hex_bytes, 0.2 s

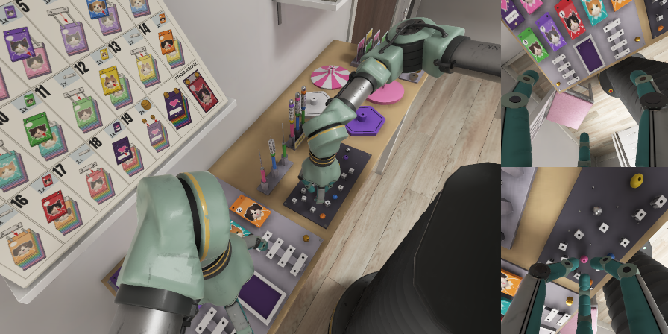R 98 656 403, 0 100 0, 83 0 -56, 21, tips 0 -18 147, 17 9 146, -16 9 147. L -91 442 109, 0 100 0, 60 0 80, 142, tips 0 82 147, 71 -41 147, -71 -41 147. Camera 699, -11 79 61, 99 14 0

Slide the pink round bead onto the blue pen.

80080286A800800800D99800800800800800800800800800800800800800800800000800800800800800800800800800
